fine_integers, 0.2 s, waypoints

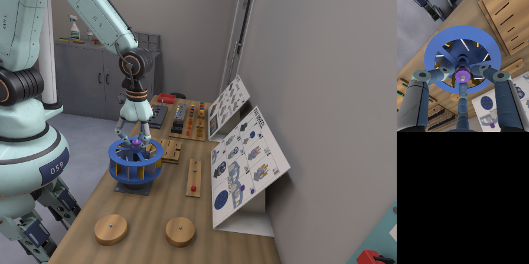R 386 -14 174, 1 0 -100, 90 43 1, 37, tips 0 -27 146, 22 14 146, -23 13 146. Base. Camera 607 -606 569, -4 88 -47, 98 12 14
38574,-1374,17448,16743,26446,49,3673,0,-2676,14620,2227,1355,14616,-2277,1311,14644,0,0,0

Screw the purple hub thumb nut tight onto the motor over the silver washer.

38581,-1385,17547,3602,31055,-96,3831,0,-2661,14605,2269,1387,14604,-2297,1313,14620,44,7,0
